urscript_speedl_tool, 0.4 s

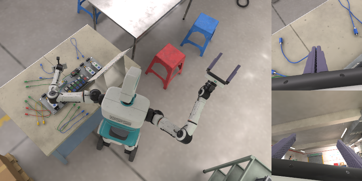R 702 1134 782, 47 -63 62, 87 23 -43, 128. L -521 1901 1147, -21 77 61, 95 0 33, 3. Base. Camera 1995, 9 90 43, 99 -10 0

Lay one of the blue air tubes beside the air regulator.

speedl(in_tool([0.000, 0.000, 0.000, 0.00, 0.00, 0.00]), a=5) # right
rq_move(0) # right
speedl(in_tool([-0.104, 0.183, 0.092, -0.16, -0.31, 0.24]), a=5) # left
rq_move(247) # left
set_base([0.000, 0.000, 0.000])
